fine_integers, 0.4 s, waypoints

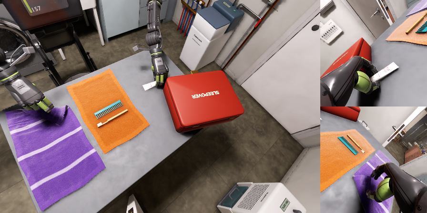R 422 -215 100, 0 1 -100, 98 18 0, 40, tips 15 19 124, 24 75 125, 7 74 125, -10 40 66, -21 39 60. L 549 290 21, 27 -8 -96, -92 28 -28, 19, tips 15 -28 124, 23 -62 125, 6 -61 125, -10 -41 61, -21 -40 56. Base. Camera 890 -112 737, -26 39 -88, 62 77 16
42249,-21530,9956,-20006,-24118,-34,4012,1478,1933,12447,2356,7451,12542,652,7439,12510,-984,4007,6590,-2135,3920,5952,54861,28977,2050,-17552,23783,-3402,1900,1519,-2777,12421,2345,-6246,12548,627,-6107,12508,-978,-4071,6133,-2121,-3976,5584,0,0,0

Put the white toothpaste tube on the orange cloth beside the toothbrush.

42248,-21520,9954,-20001,-24115,-24,4036,1492,1910,12448,2353,7456,12540,649,7444,12507,-989,4005,6586,-2068,3872,5961,54823,28968,2331,-17553,23785,-3394,423,1599,-3786,12196,2263,-5660,12390,604,-5616,12322,-974,-4171,5640,-2131,-4151,5221,-8,2,0
